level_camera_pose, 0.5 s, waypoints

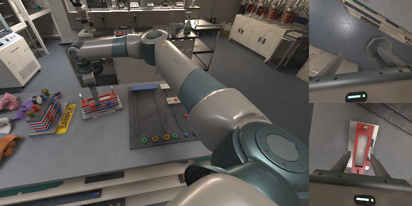R -319 487 573, 0 100 0, 44 0 -90, 73. L -500 197 -103, 1 100 0, 73 -1 69, 128. Base. Head -43 42. Camera 577, 0 68 74, 100 0 0
R420622393500600500544500410073 L375549224501600500573499569128 B500500500 E500500

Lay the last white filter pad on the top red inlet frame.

R436602401501600500543500409073 L375549224500600500573500569128 E501500
